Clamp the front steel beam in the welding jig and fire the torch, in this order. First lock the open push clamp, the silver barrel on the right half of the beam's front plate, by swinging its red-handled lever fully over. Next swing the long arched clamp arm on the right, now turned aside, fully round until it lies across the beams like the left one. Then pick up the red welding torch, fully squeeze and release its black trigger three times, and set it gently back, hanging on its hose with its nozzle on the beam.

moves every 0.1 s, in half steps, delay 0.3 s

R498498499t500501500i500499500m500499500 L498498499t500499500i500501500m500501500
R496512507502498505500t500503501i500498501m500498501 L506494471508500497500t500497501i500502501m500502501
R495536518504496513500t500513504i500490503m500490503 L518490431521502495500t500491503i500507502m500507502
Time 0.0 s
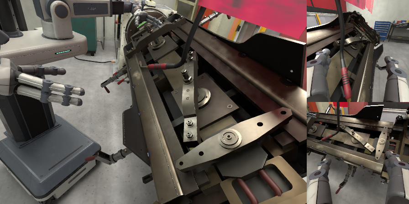C535 R453553334579531553558490419126t500425646i512574647m488574647e390534322 L495548513548522415413504451126t500575645i512426647m488426647e448536546

R496556525505494521500t500504500i500496500m500496500 L527486397529502492500t500498501i500502501m500502501
R496560525506492523500 L528486386531502492500t500489503i500509502m500509502
R493560526506492523500t500498497i500500498m500500498 L527486388533502492500t500500498i500501499m500501499
R493560526506492523500t500502499i500498499m500498499 L527486388533502492500i500501498m500501498
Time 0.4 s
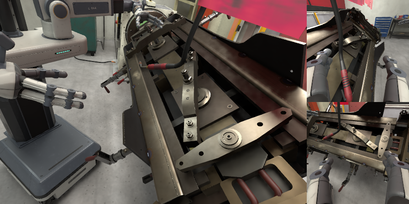C535 R453556335577533554559493420124t500430647i512571648m488571648e391535323 L496548507548526416413508452126t500572647i512428647m488428647e449534541

R493560526506494523500t500503499i500497499m500497499 L529486389531504492500t500502497i500500498m500500498
R495558527506494523500t500505500i500495500m500495500 L530486390531504492500t500496501i500502501m500502501
R494558529506492523500i500496500m500496500 L532486390531502492500t500484503i500511503m500511503
R495560527506492523500t500504500i500495500m500495500 L530486390532502490500t500496501i500503501m500503501
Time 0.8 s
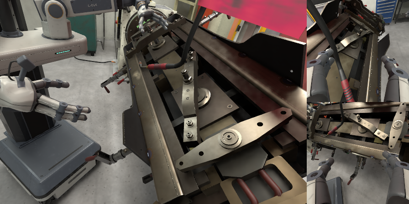C535 R451571342567543560564508423116t500433646i512566647m488566647e394541324 L503546482549544425413525458118t500568646i512433647m488433647e452525518

R493560526506492523500t500508500i500495500m500495500 L527486388531502492500t500490501i500508501m500508501
R495558527506494523500t500508500i500495500m500495500 L523486386531502492500t500505498i500497498m500497498
R495558527506494523500t500508500i500495500m500495500 L523488386531502492500t500503498i500498498m500498498
R495560527506492523500t500506500i500495500m500495500 L525488387532502490500t500503498i500499498m500499498
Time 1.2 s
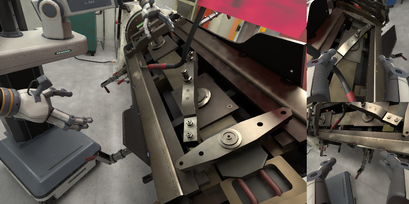C535 R450583347556550566565522427105t500438646i512560647m488560647e399548326 L510544460550557435414539468103t500559648i512439649m488439649e455517496

R495560527506492523500t500506500i500495500m500495500 L527488388531502492500t500498499i500502499m500502499
R495558527506492523500t500505500i500494500m500494500 L527488388531504492500t500497499i500503499m500503499
R494558529507492522500t500506500i500495500m500495500 L527488388531504492500t500497500i500504500m500504500
R495560527505492521500t500506500i500494500m500494500 L527488388531502492500t500496501
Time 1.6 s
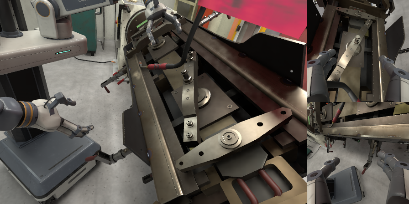C535 R449594352546555570564534431091t500447646i512555647m488555647e404556328 L515542440552567447415548477105t500561646i512439647m488439647e459510473

R495560527504494522500t500506500i500495500m500495500 L527486388531502492500t500486501i500511501m500511501
R495560527506494523500t500505500i500494500m500494500 L527488388532504490500t500498500i500505500m500505500
R495560527506494523500t500505500i500495500m500495500 L527488388532504490500t500501499i500503500m500503500
R495560527506492523500t500505500i500494500m500494500 L527488388531502492500t500503499i500501500m500501500
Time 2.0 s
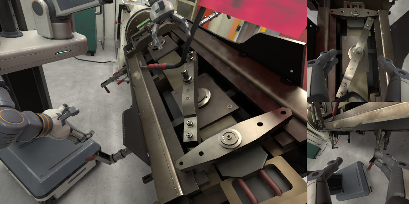C535 R448607358533558575562547437078t500454646i512549647m488549647e410565329 L521540417555574461418556491097t500557646i512443647m488443647e465504448

R494558529504492522500i500495500m500495500 L527488388531502492500t500499499i500502499m500502499
R494558529506492523500t500505500i500495500m500495500 L527488388531502492500t500498500i500500499m500500499
R495546522505494516500i500495500m500495500 L527488388531504492500t500489500i500508500m500508500
R499522511503498508500i500495500m500495500 L529488389531504492500t500496500i500503500m500503500
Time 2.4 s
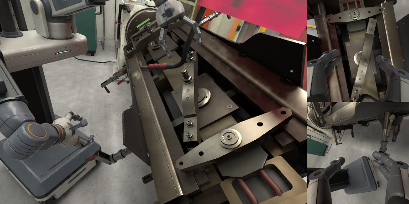C535 R446621364518559579555560442064t500461646i512541647m488541647e417575331 L528538392559578480422562508087t500553646i512449647m488449647e471500420

Rt500505499 L519490415524502492500t500491500i500509500m500509500
Rt500512498i500492499m500492499 L508494459t500482498i500516499m500516499
Rt500499500i500499500m500499500 L498498495503500499500t500503500i500498500m500498500
hold
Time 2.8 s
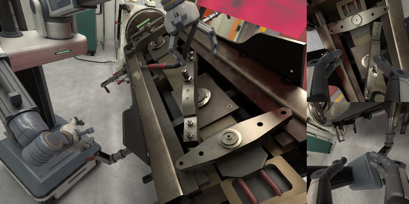C535 R446629368510558581551567446055t500464646i512537647m488537647e422583333 L533536372563578494425562522075t500546646i512454647m488454647e477497391

Rt500494501
Ri500501500m500501500 L499496502
hold
R497496501 L498494504
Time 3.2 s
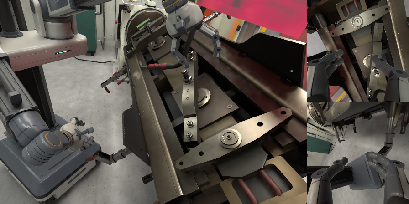C535 R446629368510558581550567446050t500466645i512534647m488534647e422583333 L534536367564577498426562525073t500546646i512456647m488456647e478497384

R497494501 L498494504
L498494504
R499496502
hold
hold
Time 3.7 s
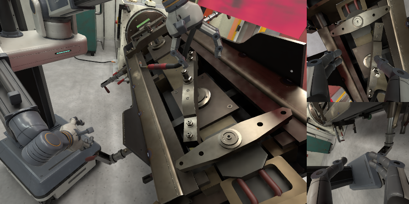C535 R446629368510558581550567446052t500465646i512534647m488534647e421583333 L534536367564577498426562525077t500548646i512453646m488453646e478497384

R499500502 L499498502
R499506502e500508500 L499506502e500510500
R499518502e500520500 L499518502e500522500
R499530502e500532500 L497530501e498532499
R497540501e500540500 L497538501e499540502
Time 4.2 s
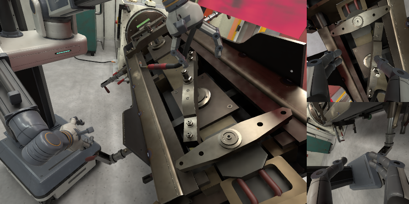C535 R446629368510558581550567446052t500465646i512534647m488534647e421583333 L535536367564577498426562525077t500548646i512453646m488453646e478496384

R497548501e500550500 L497548501e497550501
R498556499e501556498 L499556502e499558502
R500550500e500550500 L499548502e497552501
R500544500e500546500 L499542502e499546502
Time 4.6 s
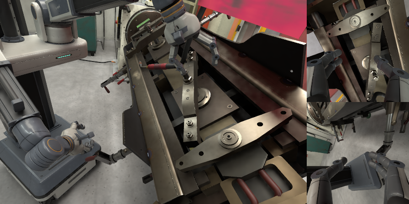C535 R445636368510558581550567446052t500465646i512534647m488534647e422589333 L534543367564577498426562525077t500548646i512453646m488453646e478502384

R499542502e500544500 L497542501e497546501
R499544502e499546502 L497544501e497548501
R499544502e500546500 L497544501e497548501
R499548502e500550500 L499546502e499550502
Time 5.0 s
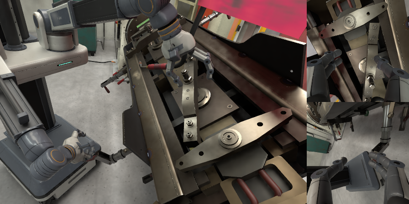C535 R446647368510558581550567446052t500465646i512534647m488534647e422599333 L535553367564577498426562525077t500548646i512453646m488453646e478513384

R499548502e500550500 L499546502e499550502
R497546501e500548500 L499544502e499548502
R498544499e500546500 L498544504e499548502
R498546499e500546500 L498546504e497550501
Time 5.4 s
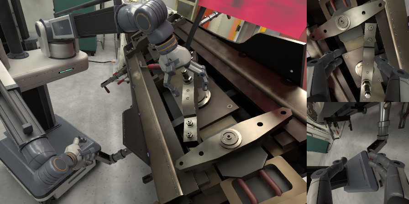C535 R446657368510558581550567446052t500465646i512534647m488534647e422609333 L535564367564577498426562525077t500548646i512453646m488453646e478523384

R499538502e500540500 L499538502e498542499
R499538502e499540502 L497536501e498540499
R499532502e500536500 L497532501e498536499
R500538500e500540500 L497538501e498542499
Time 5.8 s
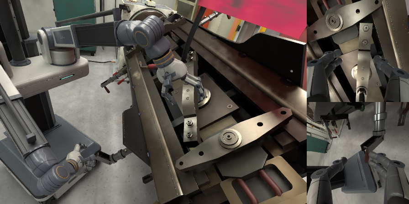C535 R446667368510558581550567446052t500465646i512534647m488534647e422619333 L535573367564577498426562525077t500548646i512453646m488453646e478533384

R499536502e500538500 L499536502e500540500
R499532502e500536500 L499532502e500536500
R499524502e499528502 L499522502e500528500
R500512500 L499510502
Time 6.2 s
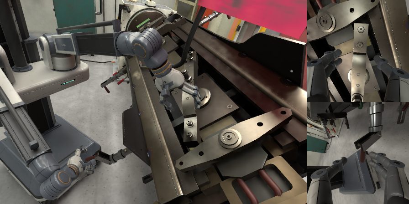C535 R446674368510558581550567446052t500465646i512534647m488534647e422627333 L534581367564577498426562525077t500548646i512453646m488453646e478541384

hold
hold
R497500501 L497500501
hold
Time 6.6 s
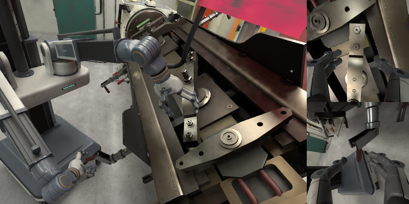C535 R446679368510558581551567446052t500465646i512534647m488534647e422633333 L535585367564577498426562525077t500548646i512453646m488453646e478546384

hold
R494516515
R490534528
R488544536
R490542537498498499500t500502500i500497500m500497500
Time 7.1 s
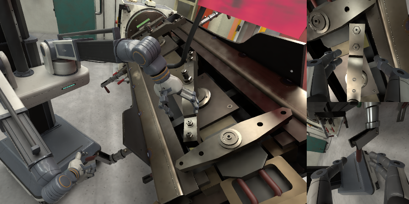C535 R446679368510558581550567446052t500465646i512534647m488534647e421633333 L534585367564577498426562525077t500548646i512453646m488453646e478546384

R494536537t500505499
R498528535t500503500i500497500m500497500
R501520528t500504500i500497500m500497500
R502514522t500509499i500493499m500493499
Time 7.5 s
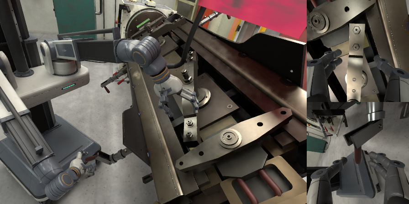C535 R444687374510558581551567446051t500466646i512534647m488534647e420639338 L534585367564577498426562525077t500548646i512453646m488453646e478546384

R502506513t500499500i500499500m500499500
Rt500497500
R499498502
Rt500504500i500495500m500495500
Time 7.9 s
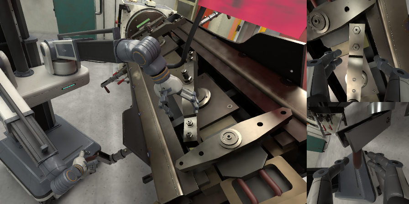C535 R444692380509559581551567446040t500472645i512529646m488529646e420643343 L534585367564577498426562525077t500548646i512453646m488453646e478546384

Rt500504500i500495500m500495500
Rt500504500i500495500m500495500
Rt500504500i500495500m500495500
Rt500504500i500495500m500495500
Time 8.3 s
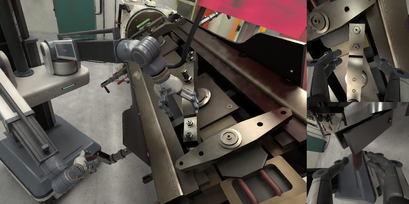C535 R444692380510559580551567446041t500470645i512529647m488529647e420643344 L534585367564577498426562525077t500548646i512453646m488453646e478546384

Rt500504500i500495500m500495500
Rt500504500i500495500m500495500
Rt500504500i500495500m500495500
Rt500504500i500495500m500495500
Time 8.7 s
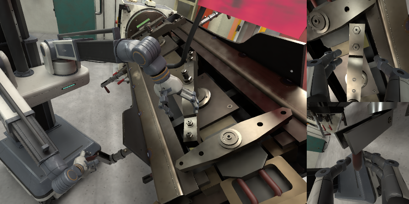C535 R444692380510559580551567446029t500476645i512522646m488522646e420643344 L534585367564577498426562525077t500548646i512453646m488453646e478546384

Rt500501500i500495500m500498500
Rt500499500i500495500m500501500
Ri500495500
Rt500504499i500498499m500496499
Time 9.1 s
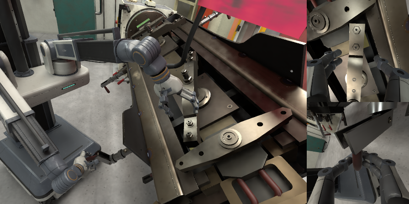C535 R444692380510559580551567446020t500480645i512517646m488517647e420643344 L534585367564577498426562525077t500548646i512453646m488453646e478546384

Rt500511497i500493497m500490497
Rt500513496i500492496m500489497
Ri500491496
Rt500512495i500491496m500489496
hold
Rt500513495i500490496
Rm500488496
hold
R498500499501500498500t500514495
R498512499500496487500
R500526500500492473500i500490496m500487496
R502536501501488464500t500516493i500488495m500486495
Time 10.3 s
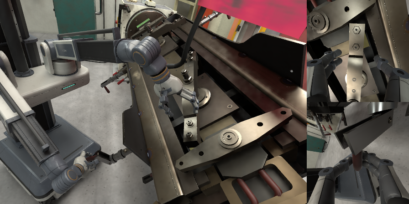C535 R444692381509559580551567446015t500482645i512512646m488516647e420643344 L534585367564577498426562525077t500548646i512453646m488453646e478546384

R504538500500486462500
R506536501500484462500t500517493
R511536501498486461500i500490496m500486494
R512534502498486461500
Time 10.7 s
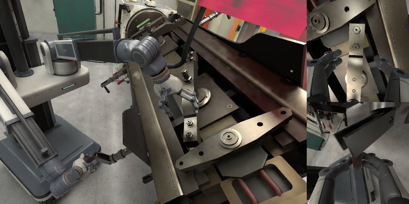C535 R444697381514556582563558449015t500482645i512512646m488516647e418648343 L534585367564577498426562525077t500548646i512453646m488453646e478546384

R515532501497486462500 L502500501t500499500
R517530502495486461500 L514514503
R517528502495486461500 L528528503i500501500m500501500
R520526501495486461500 L535536502501500498500
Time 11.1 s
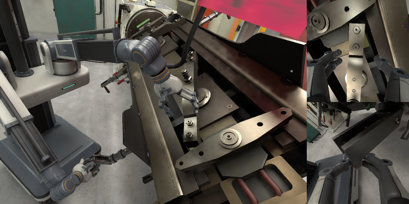C535 R446704381521552583581538456014t500482645i512511646m488516647e417657343 L534585367564577498426562525077t500548646i512453646m488453646e478546384

R520524501493486461500 L535536502
R522522500493486461500i500493497m500485494 L533534501t500495500i500504500m500504500
R522520500493486461500 L527528500t500497500
R522518500493488461500 L521524499t500490500i500511500m500511500
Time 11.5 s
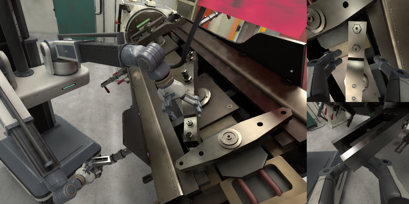C535 R450709383526547584592514464013t500482645i512510645m488516647e419664342 L539590367564577498426562525076t500547646i512454646m488454646e482551384

R522516500492488460500 L515518501t500489500i500512500m500512500
R525514500492488460500 Lt500489500i500512500m500512500
R525512500491486461500i500495498 Lt500489500i500511500m500511500
R523510499491488461500 L498498499t500495499i500504500m500504500
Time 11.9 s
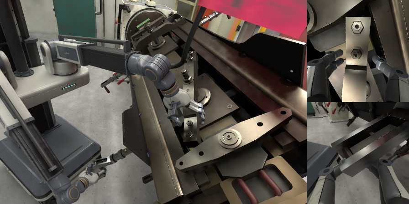C535 R455713384530542585595487472013t500482645i512509645m488516647e421670342 L545597367564577499426562525067t500543646i512459647m488459647e487556384

R523510499489488460500 Lt500491497i500507498m500507498
R522508498488486462500 Lt500486495i500512497m500512497
R519504499486486466500m500483493
R517502498490492477500 Lt500484496i500516497m500515497
